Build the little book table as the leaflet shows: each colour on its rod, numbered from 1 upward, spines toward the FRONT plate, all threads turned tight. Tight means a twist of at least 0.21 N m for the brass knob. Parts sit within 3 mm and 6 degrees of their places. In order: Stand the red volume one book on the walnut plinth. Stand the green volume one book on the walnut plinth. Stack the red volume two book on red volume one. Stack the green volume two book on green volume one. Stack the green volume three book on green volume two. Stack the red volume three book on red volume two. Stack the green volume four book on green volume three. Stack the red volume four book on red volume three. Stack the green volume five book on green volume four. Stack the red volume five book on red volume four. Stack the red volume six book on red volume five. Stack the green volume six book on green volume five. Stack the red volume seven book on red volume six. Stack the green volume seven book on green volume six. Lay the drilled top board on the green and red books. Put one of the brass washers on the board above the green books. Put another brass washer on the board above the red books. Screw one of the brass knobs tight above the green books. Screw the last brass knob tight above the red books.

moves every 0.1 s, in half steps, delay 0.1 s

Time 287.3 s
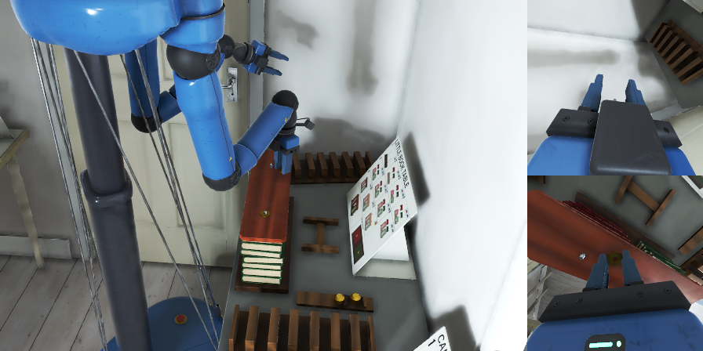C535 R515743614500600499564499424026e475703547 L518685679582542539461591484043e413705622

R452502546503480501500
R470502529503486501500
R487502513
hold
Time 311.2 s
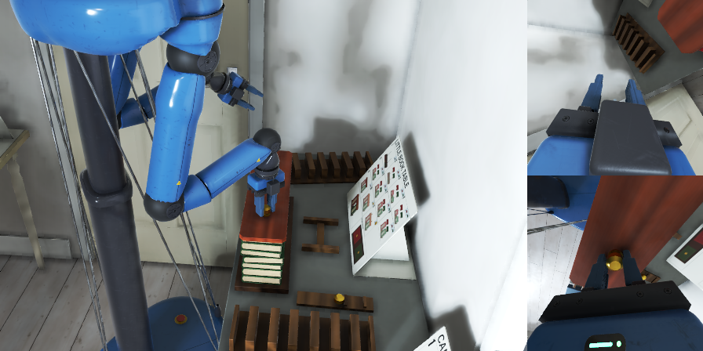C535 R505747561500600500592500540029e444701511 L497713667573558536448581475043e387698607

R500500500500600500500
R500500500500600500500
R500500500500600500500
R500500500500592500500
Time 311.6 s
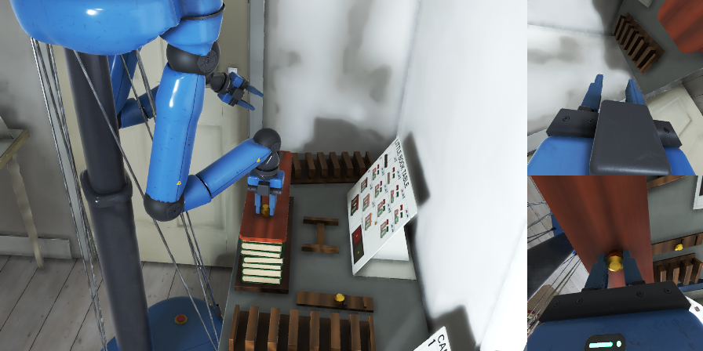C535 R505747561500600500593500464029e444701511 L497713667573558536448582475043e387698607

R500500500500556500500
R500500500500520500500
hold
hold
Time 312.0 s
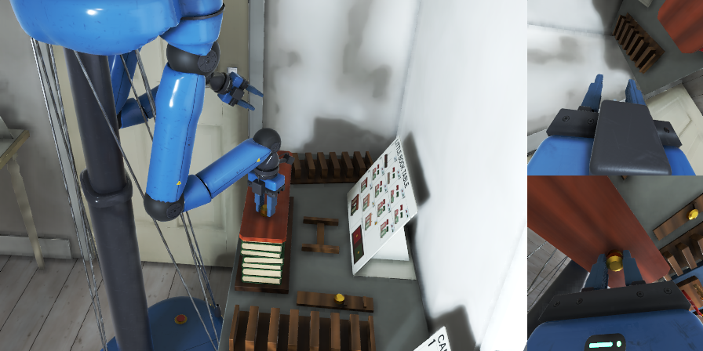C535 R505747561500600500581500442029e444701511 L497713667573558536448581475043e387698607

R500500500500500500510
R500500500500500500509
hold
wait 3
R500498500500492500500
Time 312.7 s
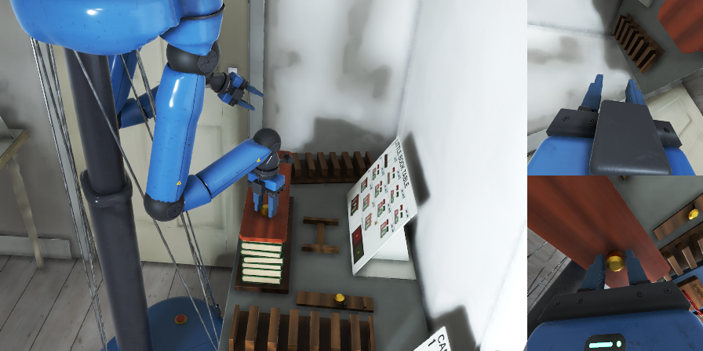C535 R505747561500600500581500442038e444701511 L497713667573558536448581475043e387698607

R500498500500456500500
R500500500500420500500
R500500500500404500500
R500500500500400500500
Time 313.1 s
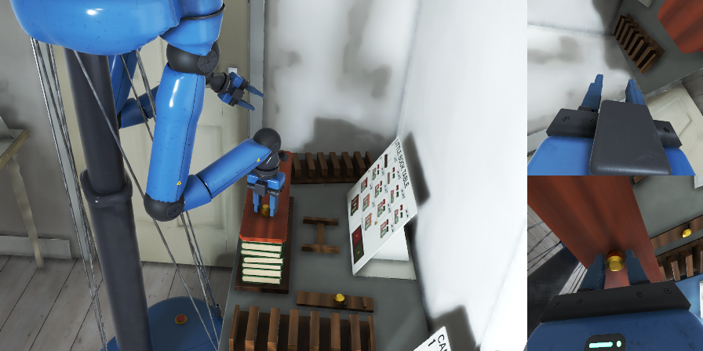C535 R505747561500600500598500480038e444701511 L497713667573558536448582475043e387698607

R500500500500400500500
R500500500500402500500
R500500500500402500500
R500498500500400500500
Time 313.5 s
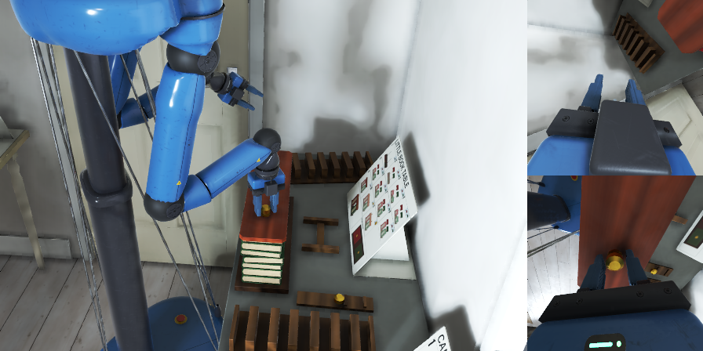C535 R505747561500600500585500553038e444701511 L497713667573558536448581475043e387698607

R498498501500400500500
R500500500500402500500
R500500500500402500500
R500500500500400500500
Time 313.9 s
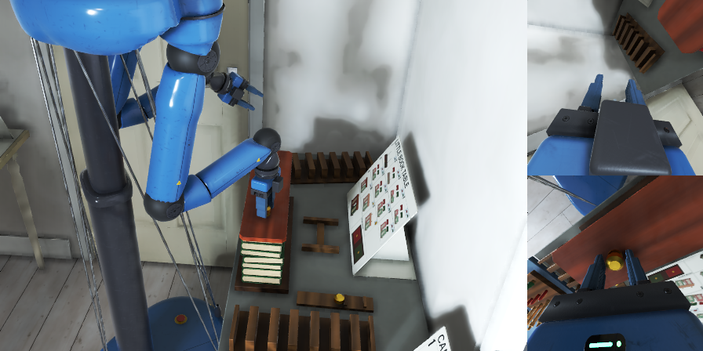C535 R505747561500600501524499597038e444701511 L497713667573558536448581475043e387698607

R500500500500400500500
R500500500500402500500
R500500500499400498500
R500500500499400498500
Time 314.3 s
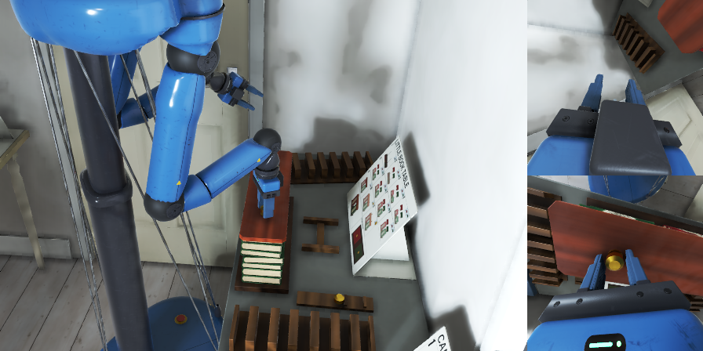C535 R505747561500600501441500581038e444701511 L497713667573558536448581475043e387698607

R500498500500402500500
R500498500498402501500
R500500500500400500500
R500500500500400500500
